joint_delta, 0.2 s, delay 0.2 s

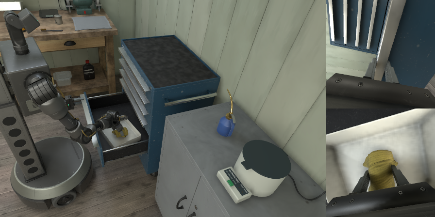R joints 16 3 -31 70 -10 -68 37, 515 -114 33, 26 1 -97, 6 -100 0, 59. L joints -28 21 -34 98 32 23 -76, 351 214 176, 98 -18 0, 0 0 -100, 24. Torso joints 548. Base. Camera 9 -1251 1343, 48 60 -64, 83 -56 9

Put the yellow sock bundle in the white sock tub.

R498501503510497491500511 L498500500500500500501476 B500500500
